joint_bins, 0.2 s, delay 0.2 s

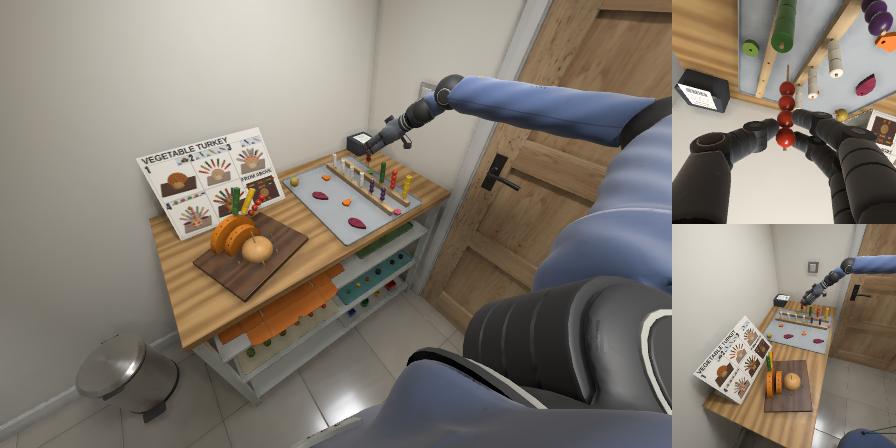R joints 112 81 -115 96 -40 3 -6, 859 -654 197, 69 20 -69, -36 93 -9, 12, tips 0 -17 176, 15 18 177, -15 17 178. Torso joints 703. Base. Camera 125 -52 663, 62 -37 -69, -51 -86 0

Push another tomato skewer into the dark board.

130 123 127 144 123 113 131 0 128 128 128 128 128 128 128 128 128 127 128 128 128
